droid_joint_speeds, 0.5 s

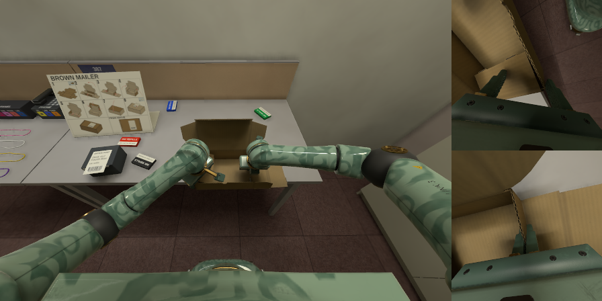R joints 71 27 -97 94 66 -80 101, 506 -109 767, 34 0 -94, 1 -100 0, 2. L joints 36 17 -50 109 73 -136 -24, 435 100 813, 22 6 -97, -77 63 -13, 80. Torso joints 314. Base. Head 0 52. Camera 149 0 1343, 62 0 -78, 0 -100 0

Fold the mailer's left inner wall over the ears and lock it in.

[0.00, 0.00, 0.00, 0.00, 0.00, 0.00, 0.00, 1.00, 0.25, 0.03, -0.21, -0.15, 0.15, -0.15, -1.00, 0.27, 0.000, 0.000, 0.000, 0.000, 0.00, 0.00]
